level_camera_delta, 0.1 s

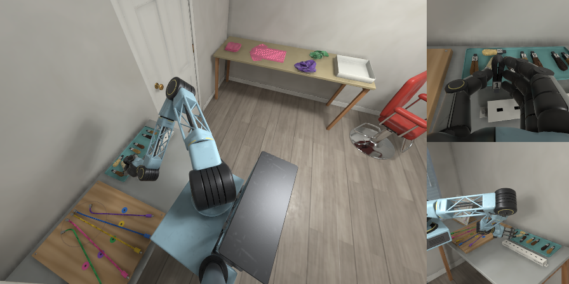R -553 898 440, -74 50 45, 50 -3 87, 20, tips 0 -23 176, 30 21 178, 0 20 178, -30 19 178. Base. Camera 970, 0 82 57, 100 0 0

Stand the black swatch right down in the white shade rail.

R511495496510499516486t500506498i500496499m500496499r500496499 B500500500
